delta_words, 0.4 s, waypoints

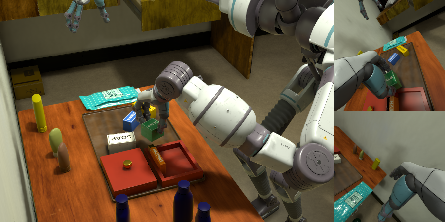R -294 681 1614, 0 100 0, -80 0 -60, 119, tips 21 -14 152, 30 130 154, 6 130 155. L -45 853 1195, -1 100 -1, 68 1 -74, 48, tips 21 -24 153, 30 -93 155, 6 -93 154. Base. Camera 972, 0 56 83, 100 0 0

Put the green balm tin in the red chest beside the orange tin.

R right 0 tipaway 0 L right 64 down 7 near 89 cw 21 tipright 1 close 15t501478496i500514498m500508498 B500500500
